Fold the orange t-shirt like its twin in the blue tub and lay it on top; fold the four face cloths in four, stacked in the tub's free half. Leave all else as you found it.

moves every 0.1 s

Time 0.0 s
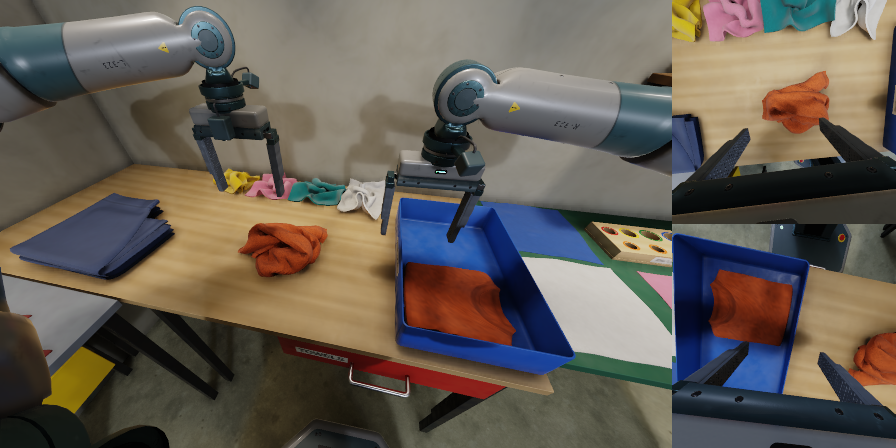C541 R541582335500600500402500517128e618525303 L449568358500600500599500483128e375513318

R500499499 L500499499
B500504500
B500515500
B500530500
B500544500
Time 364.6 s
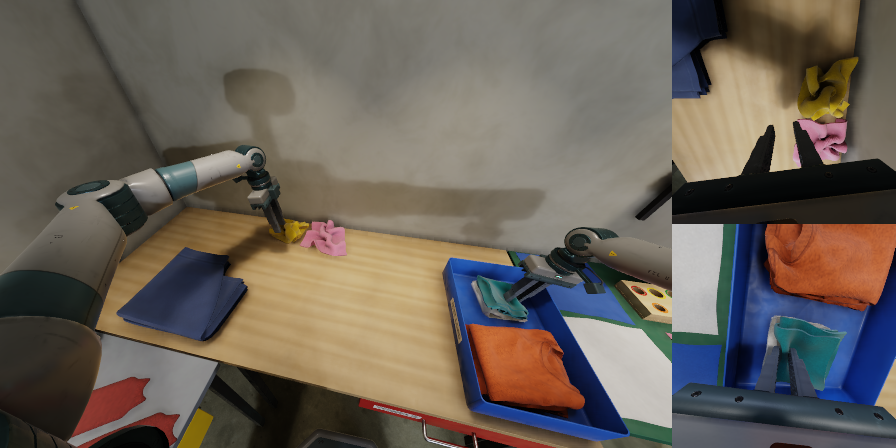C541 R635659342480598504403480516018e655564259 L447635402517598497517500598034e386563334

hold
hold
hold
R498500499500500500491
R499500499500500500491
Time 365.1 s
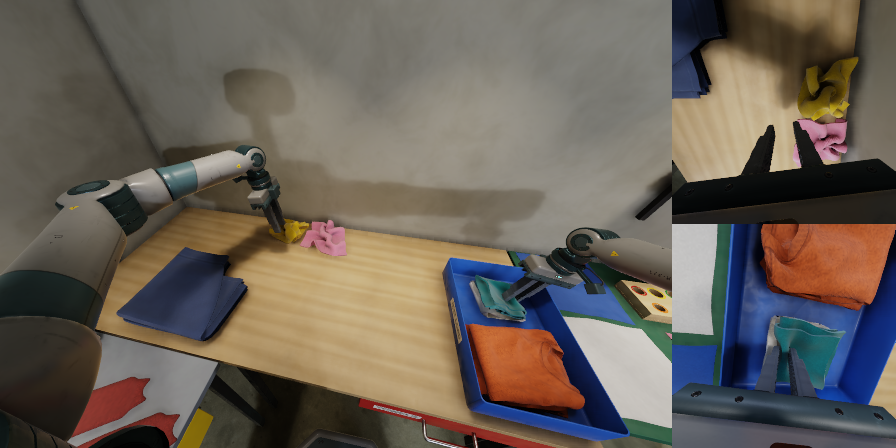C541 R634659342478597505404477516015e655564259 L447635402517598497517500598034e386563334

R499500499500500500493
R499499499500500500494
R499499500500500500494
R499499500500500500494
hold
R499500499
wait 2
R498496499500500501500
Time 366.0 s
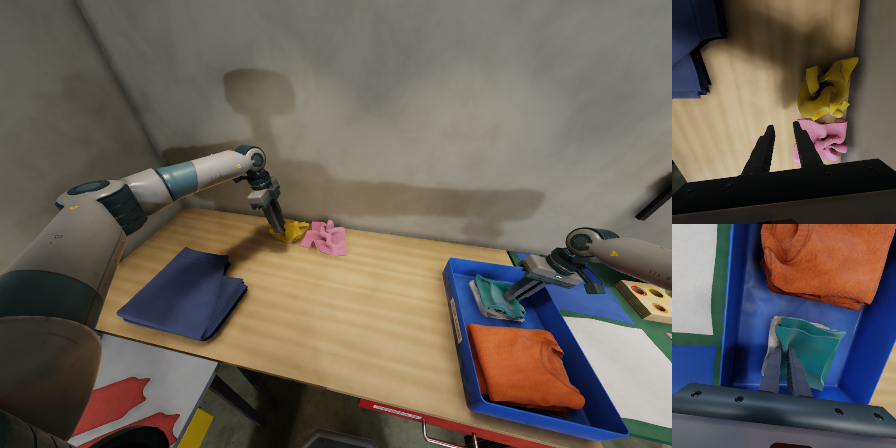C541 R634659342478597504404477516011e655564259 L447635402517598497517500598034e386563334

R498492499500500502500
R497486500500500503500
R497481500501500503500e501491500
R494476500e501490501
R492473500501500502500
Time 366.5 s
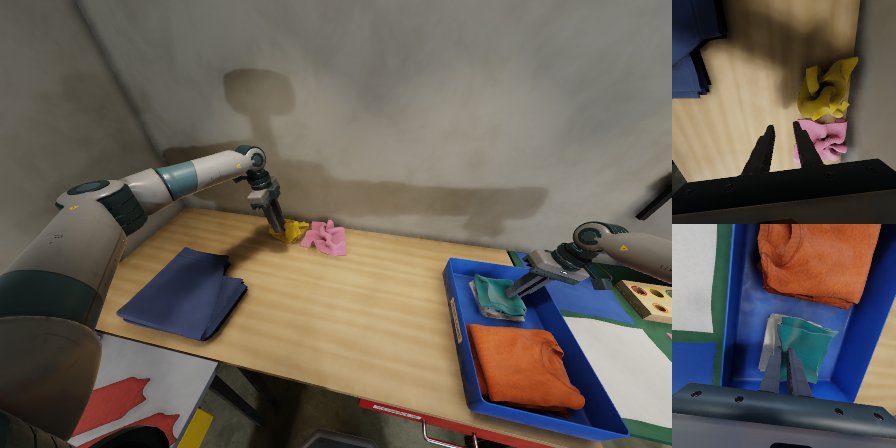C541 R632653342475597505405474516011e656562258 L447635402517598497517500598034e386563334

R490474500500500502500
R491477500
R493485500
R495491500500500501500
hold
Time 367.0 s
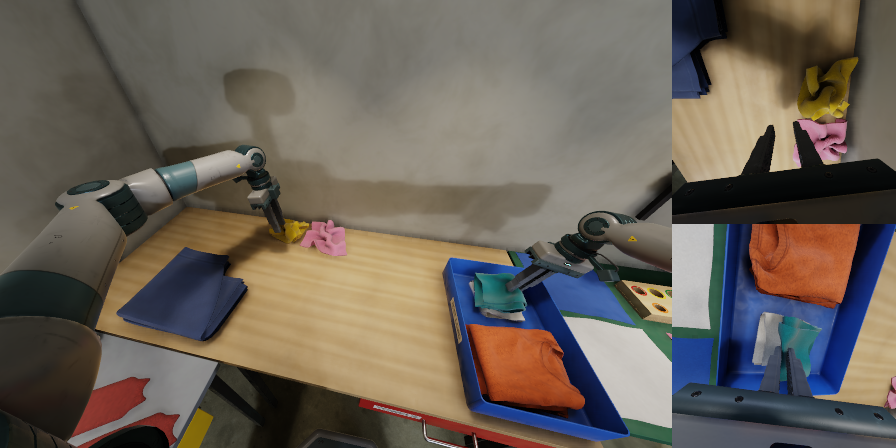C541 R630646343473596505405473516011e656559257 L447635402517598497517500598034e386563334

hold
hold
R497492499500500501500
R494485500501500502500
R490476501501500503500
R487471501501500503500
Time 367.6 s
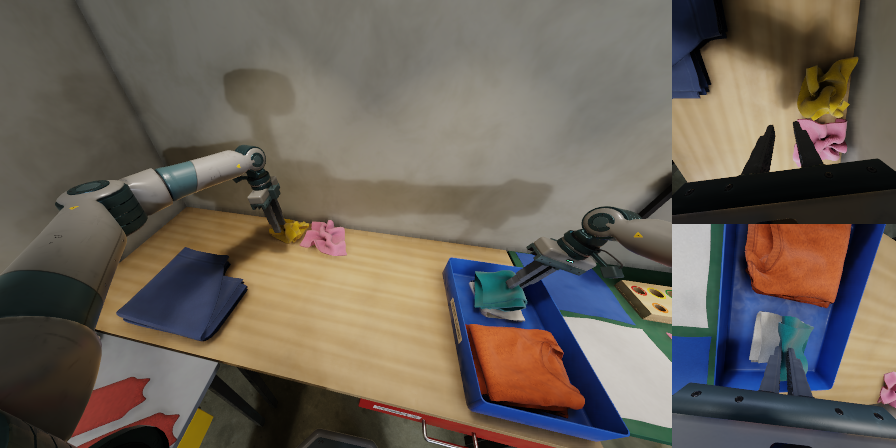C541 R628642343471596506406470516011e657558256 L447635402517598497517500598034e386563334

R485469501500500504500
R485469501
R487474501500500504500
R489479501
R492486500
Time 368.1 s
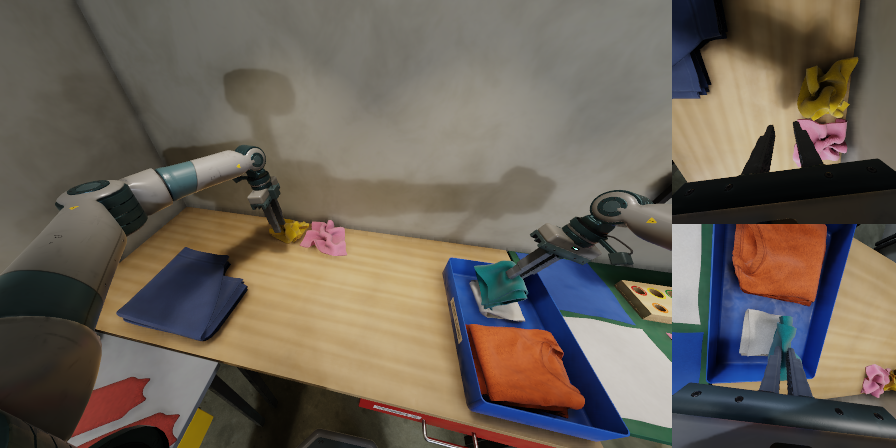C541 R623631344467594506407466516011e657556256 L447635402517598497517500598034e386563334

hold
R497496499500500501500
hold
hold
hold
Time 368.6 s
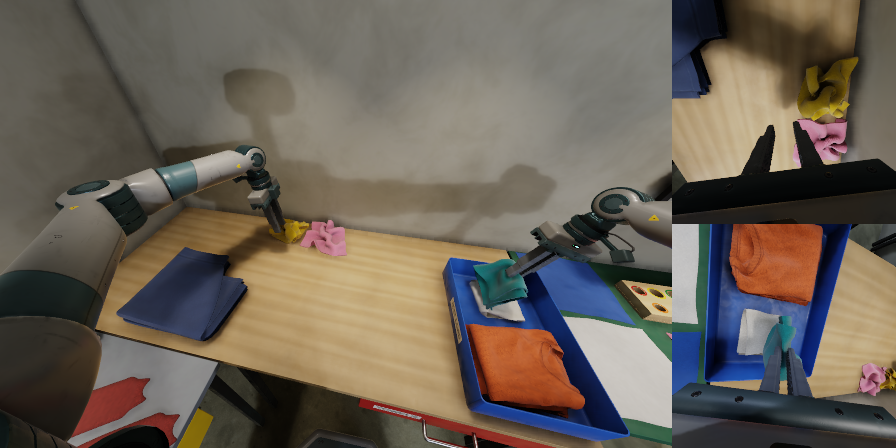C541 R622630344466594506407466516011e657555256 L447635402517598497517500598034e386563334

hold
hold
hold
hold
hold
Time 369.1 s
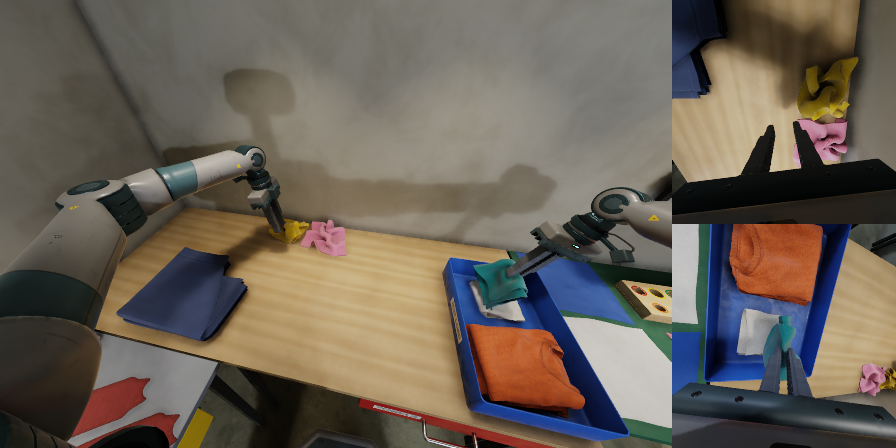C541 R622630344466594506407466516011e657555256 L447635402517598497517500598034e386563334

hold
hold
hold
hold
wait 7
R493499500501500503500
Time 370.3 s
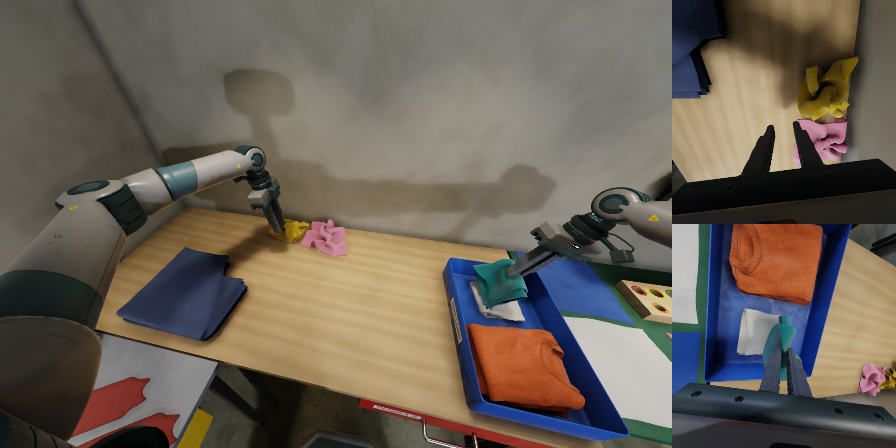C541 R622630344466594506407466516011e657555256 L447635402517598497517500598034e386563334

R486499502502500506500
R477499503502500509500
R472499505502500511500e497505508
R471499504502500511500
R475501504502500511500
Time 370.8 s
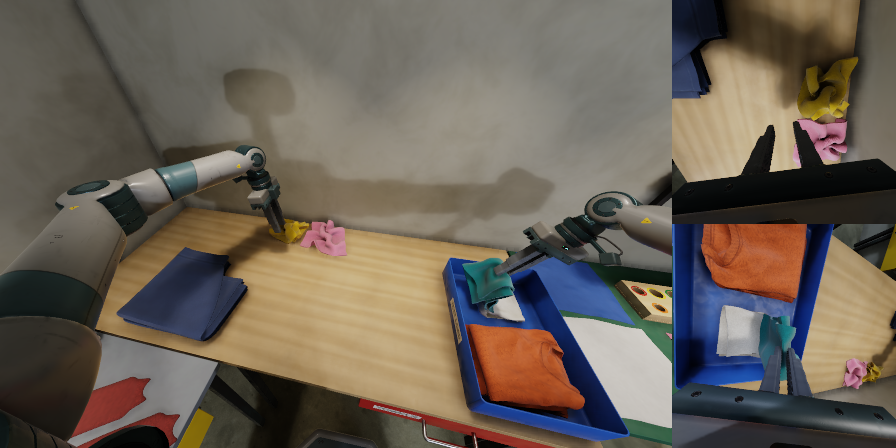C541 R613631346455589508412454515010e657557257 L447635402517598497517500598034e386564334

R484508502502500510500
R495515500502500508500
R507518498501501505500
R516515496500501502500
R523512495499502500500
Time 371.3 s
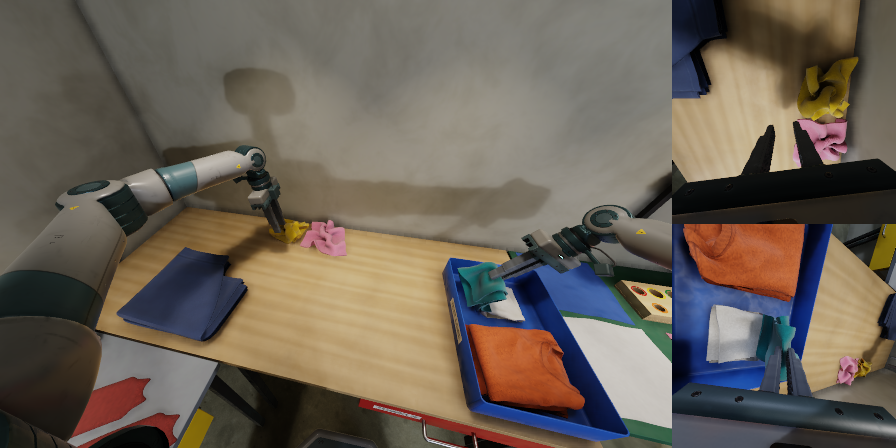C541 R613636346448585509417447515010e657561256 L447635402517598497517500598034e386564334

R526509494499501498500
R525510495499501497500
R523510495499501496500
R520512496499501496500
R518513496499501496500
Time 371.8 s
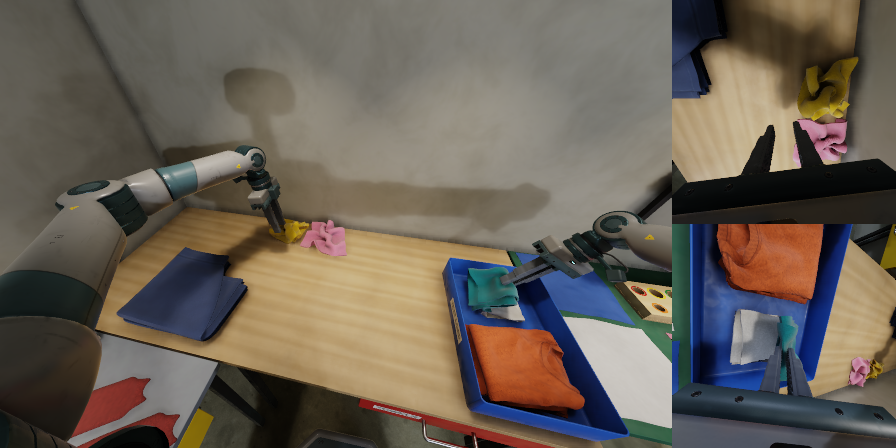C541 R623641344451587509415450517010e657562255 L447635402517598497517500598034e386564334

R516514496499501496500
R515515496499501495500
R514516497499501494500
R514518497499500493500
R514519497499499492500
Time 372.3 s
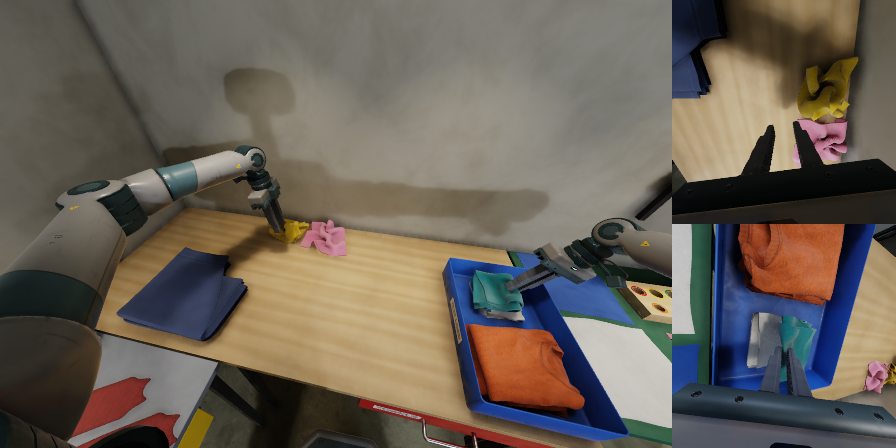C541 R629648343457590508412457518010e657564255 L447635402517598497517500598034e386564334

R513521497499499492500e497501508
R511523498499498490500
R509523498499498489500
R505517498500498491500
hold
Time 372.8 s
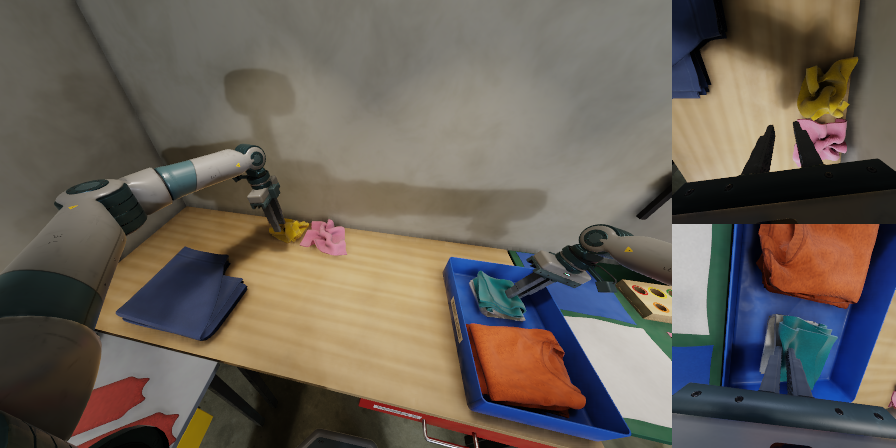C541 R633656343468595506407468516010e656563257 L447634402517598497517500598034e386563334

hold
hold
hold
hold
R498492500500501502500
R496484500500501505500
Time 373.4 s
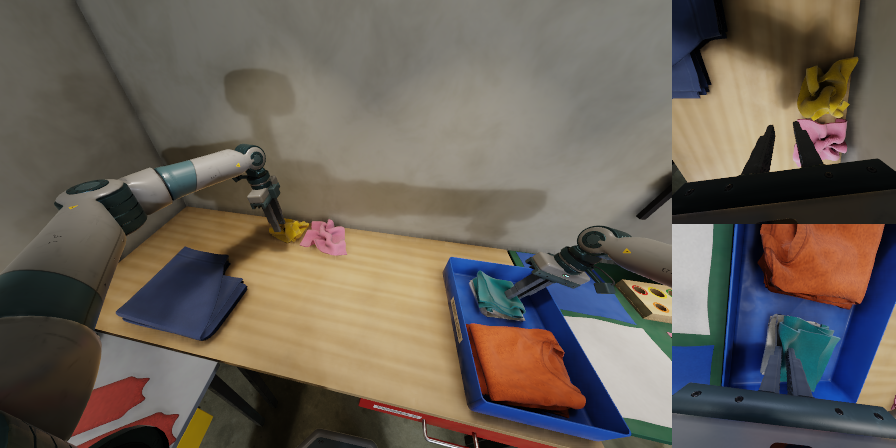C541 R633656342469595506406468516010e656563257 L447634402517598497517500598034e386563334

R494474500500501507500
R492469500500501507500
R491467500501501507500
R490467500501501506500
R488468500501500505500
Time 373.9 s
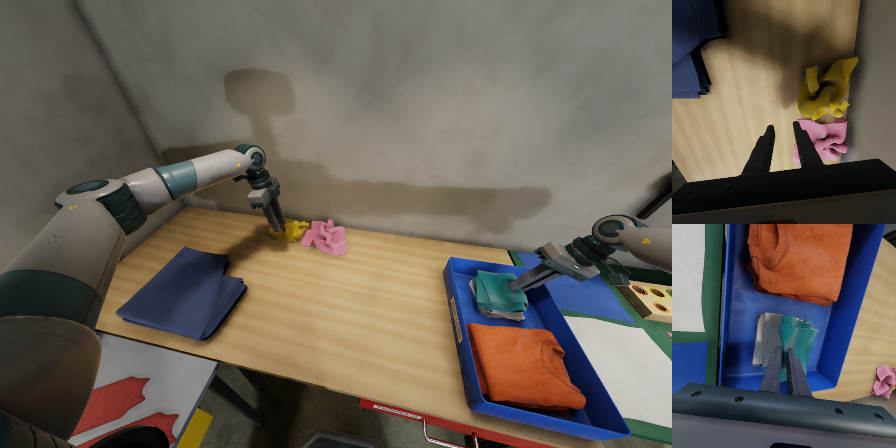C541 R631645343461592507410460517010e657561255 L447634402517598497517500598034e386563334

R487469501501500505500
R485470501500500505500
R484470501500500505500
R483469501501499504500e499491504
R481467502502499504500e500489502
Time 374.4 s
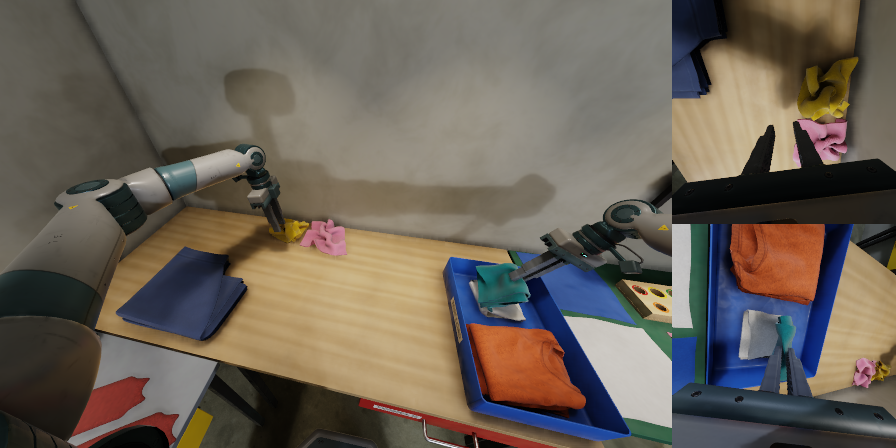C541 R625634344456589508412455517010e657558254 L447635402517598497517500598034e386563334

R478469502502499505500
R475475503501499505500
R470482504501499505500
R467490505501499504500
R468495504501499504500
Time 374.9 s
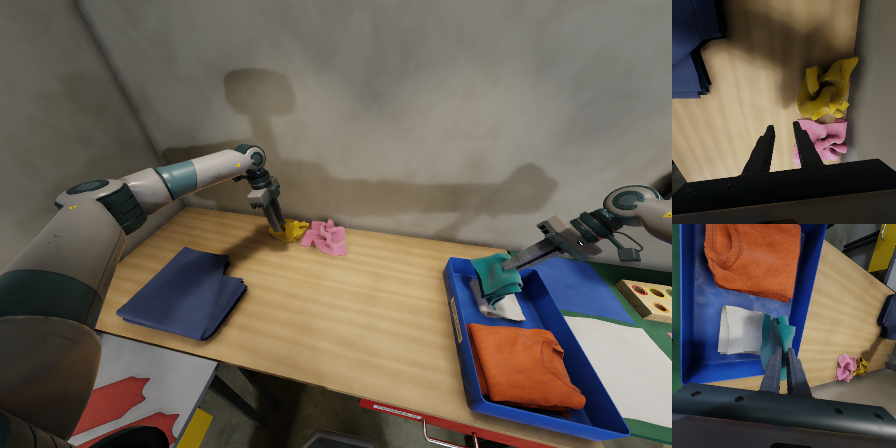C541 R615625346450586509415450515010e657556255 L447634402517598497517500598034e386563334

R472498503501500504500
R481498502
R489499500
R495499499500500501500
R498499499
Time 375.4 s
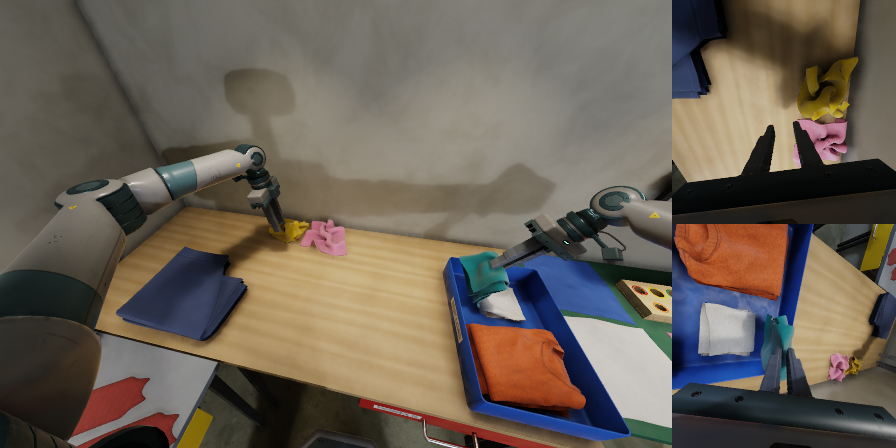C541 R608624347448585510417447514010e657557256 L447635402517598497517500598034e386563334

hold
hold
hold
hold
hold
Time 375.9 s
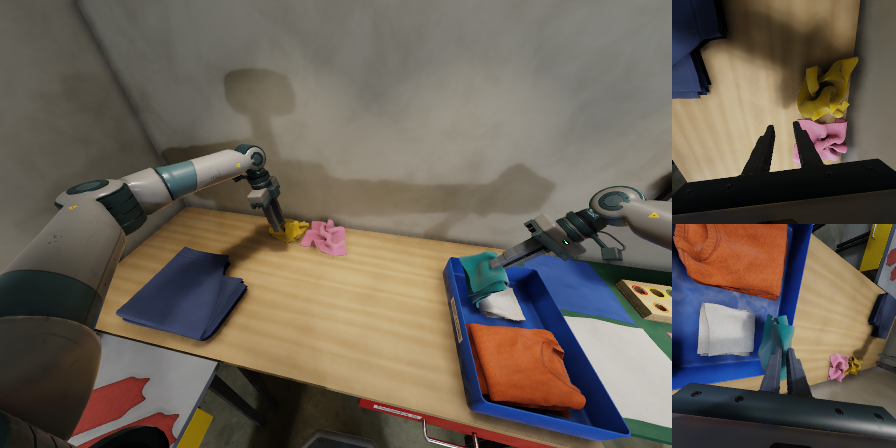C541 R608624347447585509417447514010e657557256 L447635402517598497517500598034e386563334

hold
hold
hold
hold
hold
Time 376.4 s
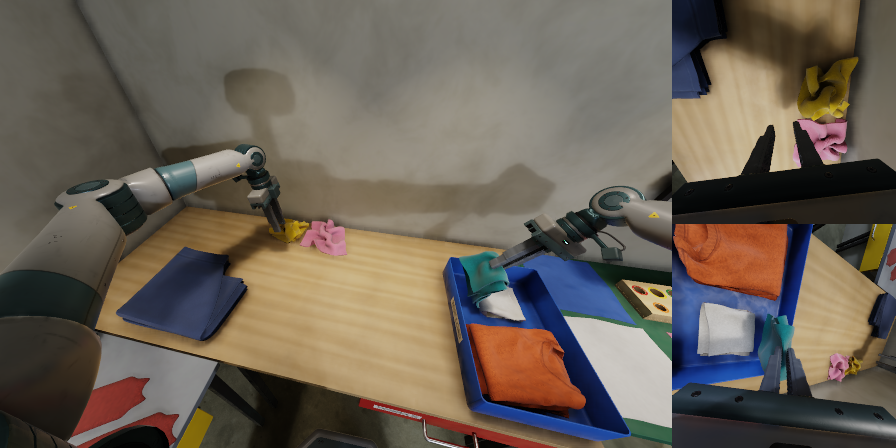C541 R608624347447585509417447514010e657557256 L447635402517598497517500598034e386563334

hold
R499508499
R498517499500500501500
R497525499
R498526500501500502500
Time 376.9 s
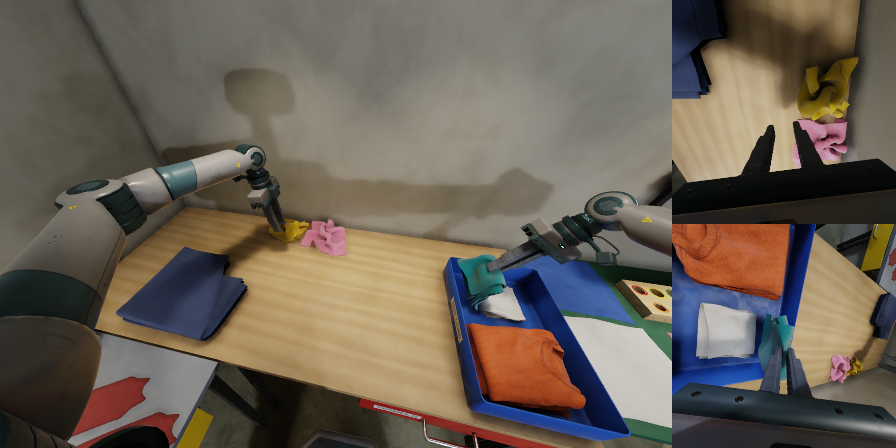C541 R608629347447584509417446514010e657558257 L447635402517598497517500598034e386563334

R502520499501500501500
R508511498500501500500
R515503496e500498500
R522500495
R526499494500501499500
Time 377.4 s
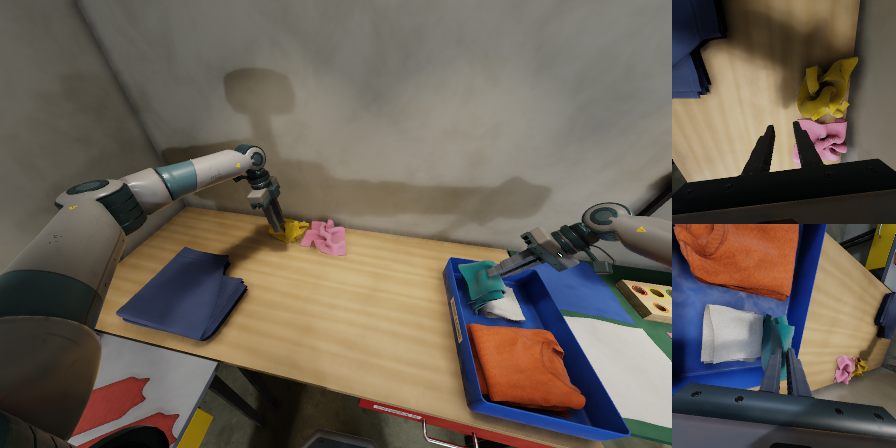C541 R612634346447584510417446515010e657560256 L447635402517598497517500598034e386563334

R528500494499501499500
R528503494499501497500
R528506495498501496500
R527511495498501494500
R526515495498502493500
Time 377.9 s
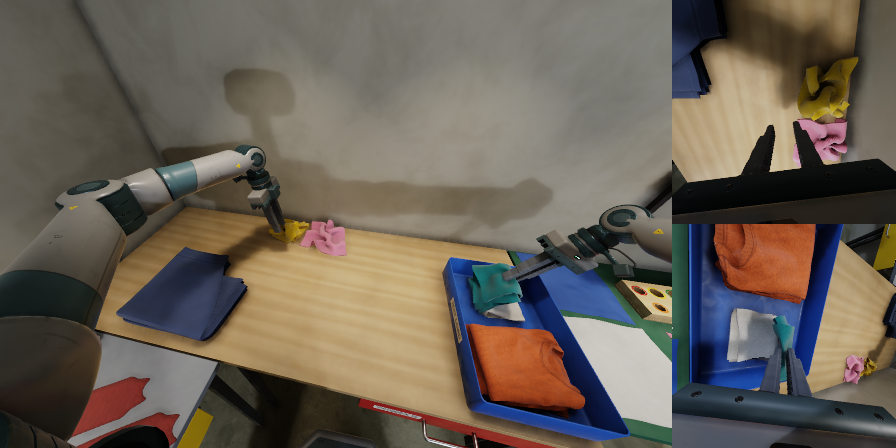C541 R623636344450586509416449517010e657560254 L447635402517598497517500598034e386563334

R524518495498502492500
R522520495498502491500
R520521496498502491500
R516521496498501491500
R513521497499500492500
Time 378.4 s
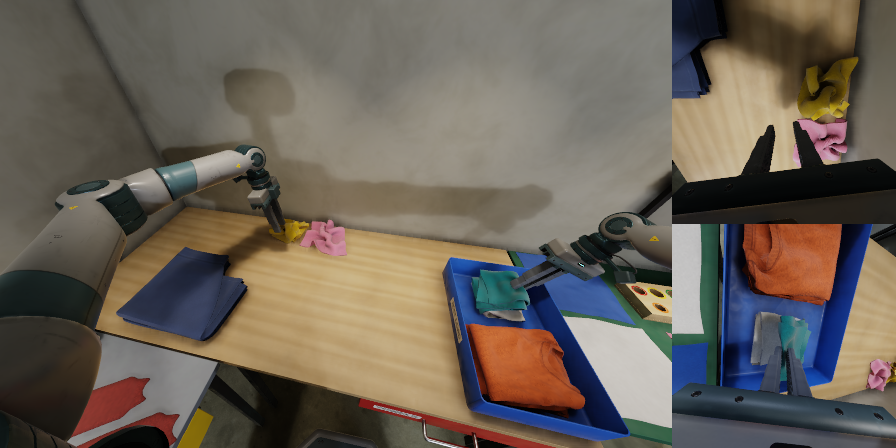C541 R632644343459591507411459520010e657562255 L447635402517598497517500598034e386563334

R510519497499500493500
R507519498500499494500
R505518498500499494500
R502519499500498493500e496502510
R499519500500498492500
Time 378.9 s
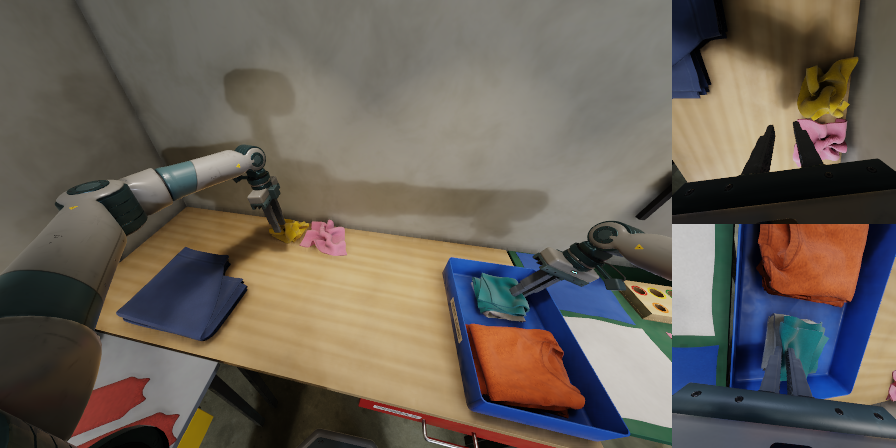C541 R635653342467594506408467519010e656563256 L447635402517598497517500598034e386563334

R498514500500498493500
hold
hold
hold
hold
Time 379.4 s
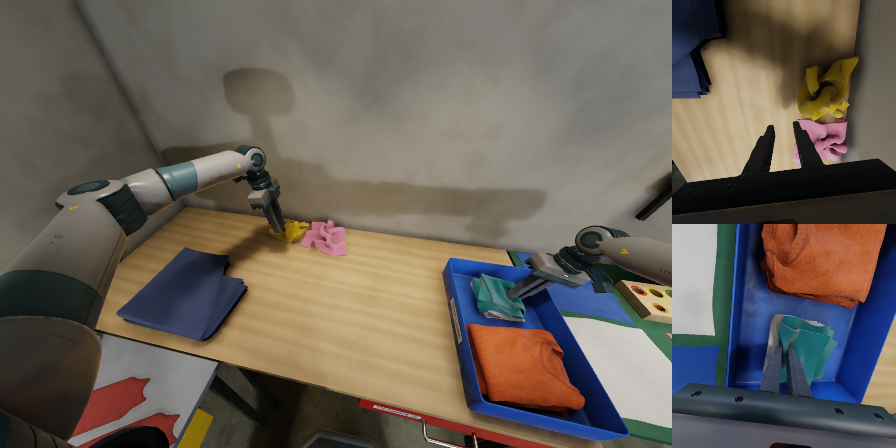C541 R635657342473596506406472518010e656563258 L447635402517598497517500598034e386563334

R501499499499500498510
R502499499499500496514
R503499498499500495500
R504499498499500494508
R505498498499501493500
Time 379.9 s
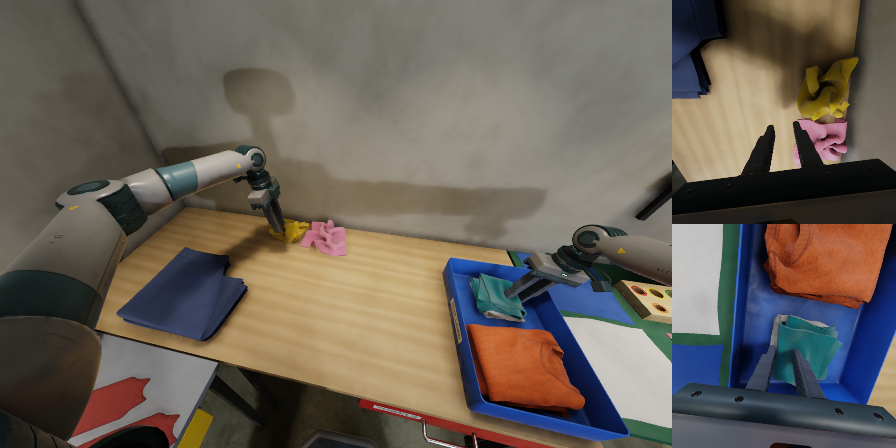C541 R636657342478597504404478518032e656563258 L447635402517598497517500598034e386563334

R505498498499501493508
R505498498499501492500
R504496498499502492500
R503492499499502493500
R502486499499503494504
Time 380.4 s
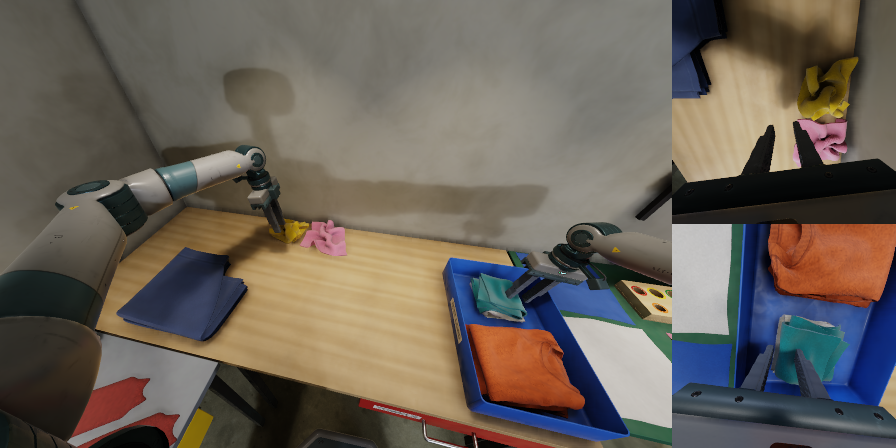C541 R638656342488599503403488521044e656561259 L447635402517598497517500598034e386563334

R502480498498503495500
R500474498498503495500
R497469499499506496500
R492466500499508496500
R487463501499510496500
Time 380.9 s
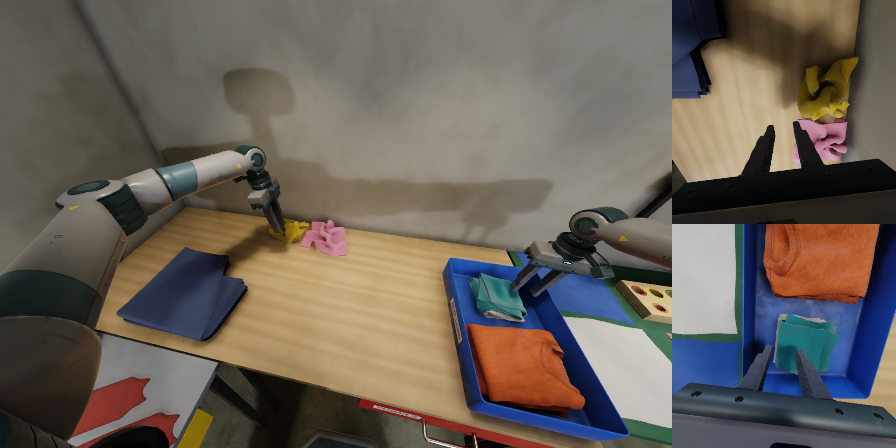C541 R637645342494600502404494528044e656557259 L447635402517598497517500598034e386563334

R482462502499511496496e497483510
R482466502499511496500
R485473502499511496500
R490483500499508497500
hold
